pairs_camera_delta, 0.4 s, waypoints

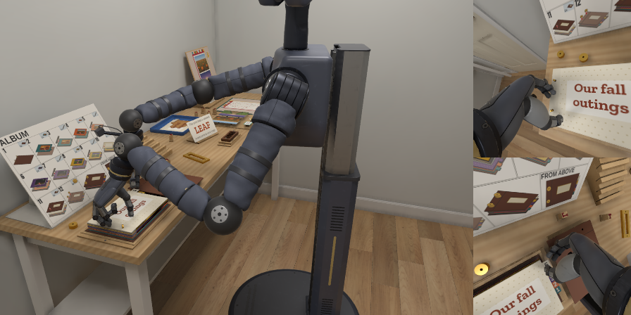R -348 90 1259, 9 99 -13, -14 14 98, 16, tips 15 31 124, 23 62 125, 6 62 125, -10 40 64, -21 39 59. L -335 169 1058, 26 86 45, 93 -35 13, 48, tips 15 -15 125, 23 -78 126, 6 -79 125, -10 -40 66, -21 -39 60. Base. Camera 1436, -1 -92 -40

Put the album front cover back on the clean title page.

R: position x=+2 y=-22 z=+2 rotation rx=+3.9 ry=-0.4 rz=+0.8 grip=+1 thumb thumb_x=+0 thumb_y=+0 thumb_z=+1 middle middle_x=+1 middle_y=+1 middle_z=+0 ring ring_x=+0 ring_y=+0 ring_z=+3 little little_x=+0 little_y=+0 little_z=+0 | L: position x=+0 y=-1 z=+0 grip=+1 thumb thumb_x=+0 thumb_y=+0 thumb_z=+0 index index_x=+1 index_y=+0 index_z=+0 middle middle_x=+0 middle_y=+0 middle_z=+0 ring ring_x=+0 ring_y=+0 ring_z=+0 little little_x=+0 little_y=+0 little_z=+0 | base forward=+0 left=+0 turn_left=+0.0
